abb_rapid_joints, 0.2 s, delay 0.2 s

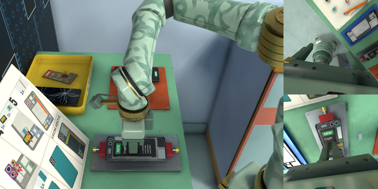R joints 88 80 -88 125 112 -99 111, 394 -360 42, -2 0 -100, -57 -82 1, 12. L joints 113 7 -88 102 138 -111 131, 410 -36 179, 0 0 -100, 0 -100 0, 110. Torso joints 238. Base. Camera 648 -7 612, -45 -58 -67, -81 58 4
T_ROB_R: MoveAbsJ [88.3,80.0,-87.9,125.2,112.2,-98.9,110.8], vmax, fine, tool0;
T_ROB_R: g_MoveTo 11.6;
T_ROB_L: MoveAbsJ [113.4,7.4,-87.9,101.6,137.6,-111.2,130.7], vmax, fine, tool0;
T_ROB_L: g_MoveTo 110.0;
Set_torso [237.6];
Set_base [0.0,0.0,0.0];

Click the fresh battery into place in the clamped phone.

T_ROB_R: MoveAbsJ [86.5,79.6,-88.5,124.3,109.5,-96.4,109.6], vmax, fine, tool0;
T_ROB_L: MoveAbsJ [113.3,7.2,-88.0,101.0,137.6,-111.3,130.5], vmax, fine, tool0;
